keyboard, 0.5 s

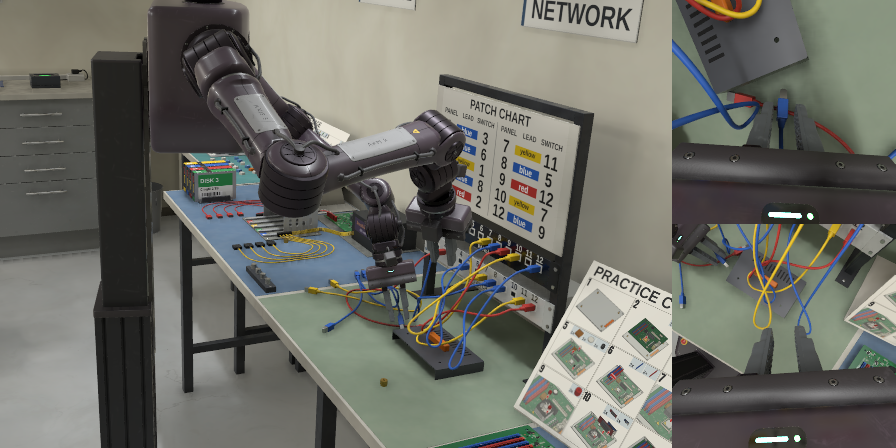R 226 522 1408, 21 91 37, 87 0 -49, 23. L 180 772 1683, 23 94 -24, -97 25 3, 23. Base. Camera 805, 1 31 95, 100 -4 0

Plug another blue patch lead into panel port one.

L> a1 x23
